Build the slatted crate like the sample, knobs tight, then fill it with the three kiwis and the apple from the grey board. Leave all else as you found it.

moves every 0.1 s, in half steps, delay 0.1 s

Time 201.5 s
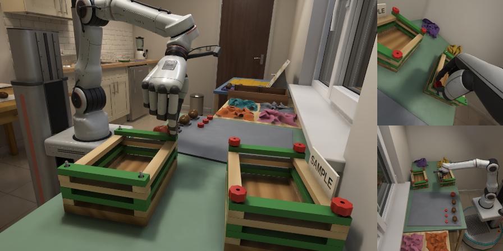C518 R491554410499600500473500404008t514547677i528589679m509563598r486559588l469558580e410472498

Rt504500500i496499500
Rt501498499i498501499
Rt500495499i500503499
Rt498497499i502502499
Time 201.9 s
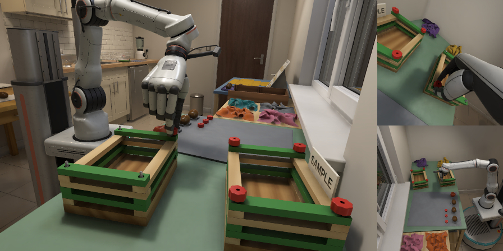C518 R491554410499600500473500404011t521545677i522591679m510563598r486559588l469558580e410472498

Rt492499500i509500500
Rt485504500i514496500
Rt483508500i515492500
Rt489509500i509492500
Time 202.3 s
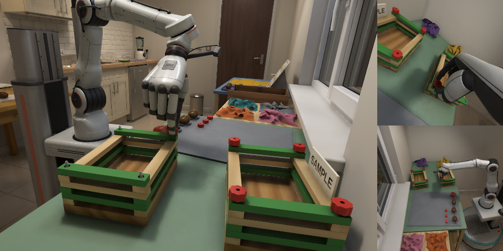C518 R491554410499600501473500404013t513543676i531592678m509563598r486559588l469558580e410472498

Rt499510500i502491499
Rt507511499i496490498
Rt509511499i494489497
Rt510507499i496493498
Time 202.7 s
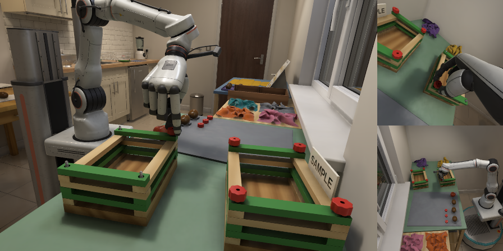C518 R491554410499600501473500404000t504554676i538582678m509563598r486559588l469558580e410472498

Ri496493498
Rt511506499i495494498
Rt512506498i494494497
Rt513506498i493493497
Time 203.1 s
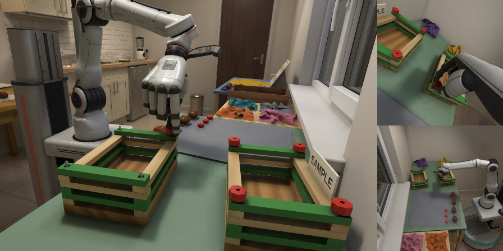C518 R491554410499600500473500404000t507552677i536584679m509563598r486559588l469558580e410472498

Rt513508497i493492496
Rt512509497i493491497
Rt511510497i494490497
Rt509511497
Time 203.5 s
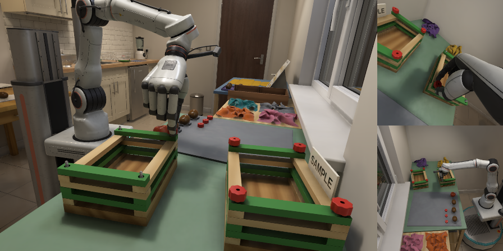C518 R491554410499600500473500404007t516547677i527589679m509563598r486559588l469558580e410472498

Rt503499499i497501499
Rt502496499i499503499
Rt500496499i500504499
Rt495497500i506501500
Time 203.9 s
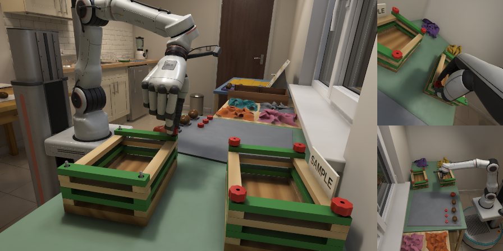C518 R491554410499600500473500404011t521545676i522592678m510563598r486559588l469558580e410472498

Rt487502500i512498500
Rt483507500i516493500
Rt486509500i513492500
Rt495509500i505491500
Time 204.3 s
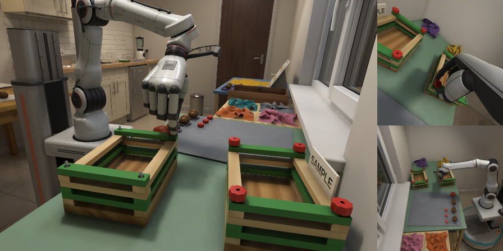C518 R491554410499600501473500404011t509545676i534591678m509563598r486559588l469558580e410472498

Rt504510500i498490499
Rt509511499i494488497
Rt510507500i495492498
Ri495493497
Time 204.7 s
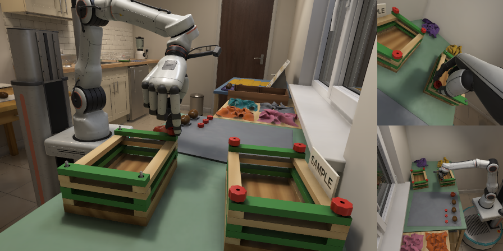C518 R491554410499600501473500404000t504554677i539582678m509563598r486559588l469558580e410472498

Rt510506499i494493497
Rt512506498i494493497
Rt513506498i493493497
Rt514507497i493492496
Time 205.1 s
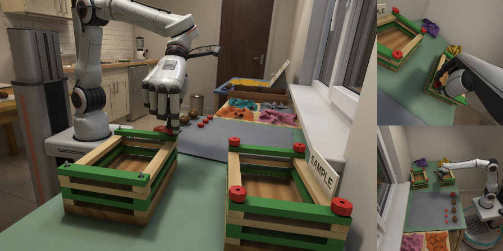C518 R491554410499600500473500404001t507551677i534585679m509563598r486559588l469558580e410472498

Rt514509497i493491496
Rt512510496i494489496
Rt510512497i496488497
Rt503500500i496499500
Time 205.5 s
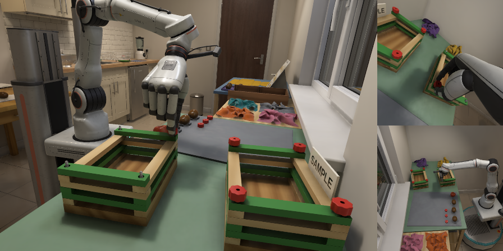C518 R490554410499600500473500404009t518546677i525590679m509563598r486559588l469558580e410472498

Rt501497500i498502500
Rt500496499i499503499
Rt497497499i504502499
Rt490500500i510499500
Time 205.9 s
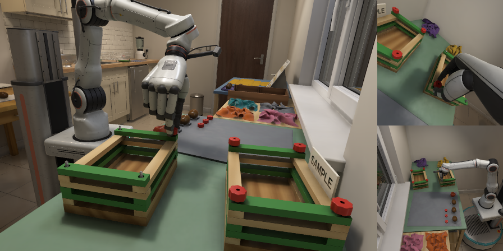C518 R491554410499600500473500404013t521544677i521592679m510563598r486559588l469558580e410472498

Rt484505500i515495500
Rt484509500i515492500
Rt491509500i508492500
Rt500510500i500491499
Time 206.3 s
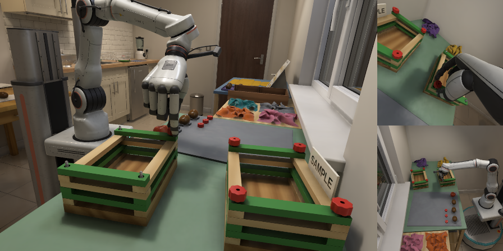C518 R491554410499600501473500404008t505547676i537588678m509563598r486559588l469558580e410472498

Rt508511499i495489498
Rt509511498i494489497
Rt510506499i496493498
Rt510506499i495494497
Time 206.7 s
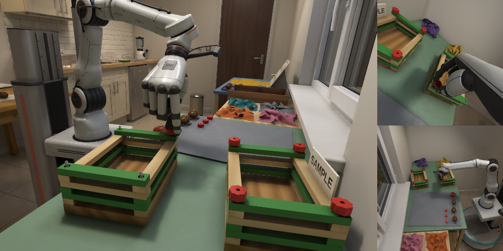C518 R491554410499600501473500404000t504554676i538582678m509563598r486559588l469558580e410472498

Rt511506499i494494497
R498500501t512506498i494494497
Rt512507498i493493497
Rt512508497i493492497
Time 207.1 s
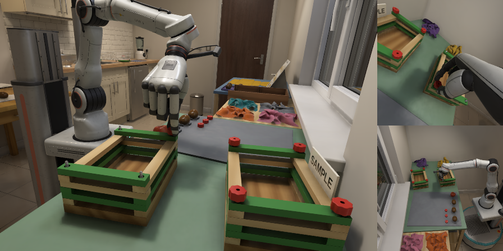C518 R491554410499600500473500404003t509550677i533586679m509563598r486559588l469558580e410472498

Rt512509497i493491497
Rt511510497i495489497
Ri497489497
Rt503498499i498501499
